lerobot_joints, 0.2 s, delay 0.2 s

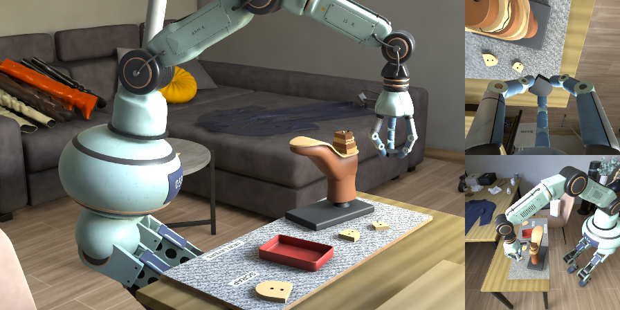R joints 10 41 64 2 64 -39, 595 -106 180, -2 0 -100, 88 48 -2, 30, tips 0 -23 146, 18 11 146, -22 12 147. Torso joints 150. Base. Camera 446 -1724 636, -14 95 -28, 99 14 -1
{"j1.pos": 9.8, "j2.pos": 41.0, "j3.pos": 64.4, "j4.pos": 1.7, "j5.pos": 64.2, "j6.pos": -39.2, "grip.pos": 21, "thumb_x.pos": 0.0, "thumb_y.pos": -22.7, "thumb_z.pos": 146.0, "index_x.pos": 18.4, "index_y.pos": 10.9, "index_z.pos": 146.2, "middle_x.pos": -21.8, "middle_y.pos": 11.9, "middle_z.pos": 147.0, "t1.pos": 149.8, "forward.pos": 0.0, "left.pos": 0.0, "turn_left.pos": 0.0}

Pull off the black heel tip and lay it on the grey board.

{"j1.pos": 9.3, "j2.pos": 52.0, "j3.pos": 59.2, "j4.pos": 1.6, "j5.pos": 57.8, "j6.pos": -28.2, "grip.pos": 10, "thumb_x.pos": 0.0, "thumb_y.pos": -14.7, "thumb_z.pos": 143.1, "index_x.pos": 9.4, "index_y.pos": 6.0, "index_z.pos": 142.3, "middle_x.pos": -9.8, "middle_y.pos": 4.9, "middle_z.pos": 142.0, "t1.pos": 149.9, "forward.pos": 0.0, "left.pos": 0.0, "turn_left.pos": 0.0}
